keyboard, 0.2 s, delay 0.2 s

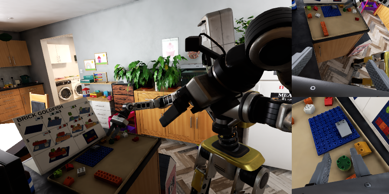R -245 444 855, -51 63 -59, -76 0 65, 39. L 81 131 338, -40 68 62, 83 -3 56, 110. Base. Camera 1413, -2 25 97, 100 7 0

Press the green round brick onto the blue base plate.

R> f12
